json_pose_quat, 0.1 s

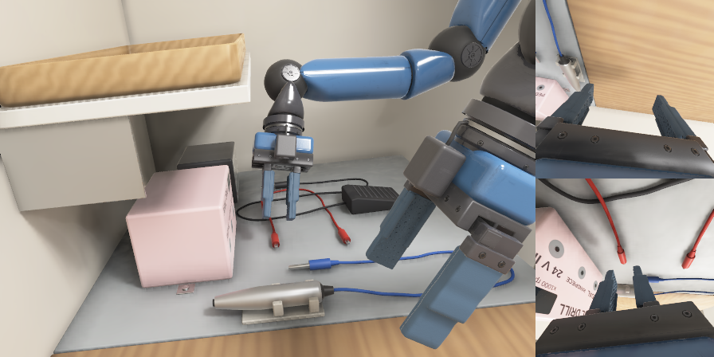R 623 0 53, 15 54 -83, -98 -4 -21, 28. L 529 319 125, 53 0 -85, 0 100 0, 94. Camera 626 612 336, 1 -94 -35, -99 2 -10
{"right": {"position": [0.623, 0.000, 0.053], "rotation": [0.265, -0.709, 0.641, 0.130], "gripper": 0.028}, "left": {"position": [0.529, 0.319, 0.125], "rotation": [0.276, 0.002, 0.961, 0.001], "gripper": 0.094}}

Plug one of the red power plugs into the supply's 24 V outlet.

{"right": {"position": [0.629, 0.002, 0.038], "rotation": [0.245, -0.705, 0.649, 0.144]}, "left": {"position": [0.530, 0.319, 0.124]}}
